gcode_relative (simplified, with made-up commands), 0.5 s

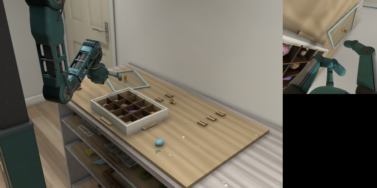R 394 181 132, 67 32 -67, 67 13 73, 77, tips 0 28 101, 45 26 152, -53 30 155. Base. Camera -257 -938 694, 54 71 -45, 79 -61 -1

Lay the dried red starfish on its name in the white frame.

G91 G1 X-11.4 Y49.6 Z-1.4 A8.3 B12.0 C-13.4 S71.6
M100 (middle) 6.4 -3.7 -2.2
